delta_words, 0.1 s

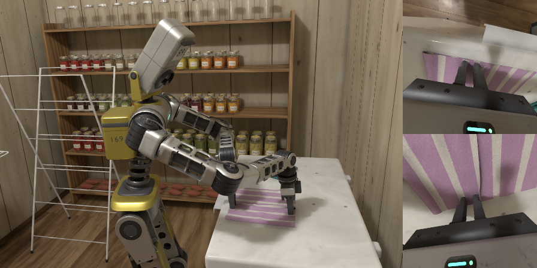R 304 669 1148, 14 99 4, 26 -7 96, 16. L 93 669 1207, 9 100 4, 26 -6 96, 16. Base. Camera 1535, -1 30 95, 100 4 0

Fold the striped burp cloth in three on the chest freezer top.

R right 1 down 4 away 4 open 6 L right 2 down 2 away 5 tipaway 0 open 6 B500500500
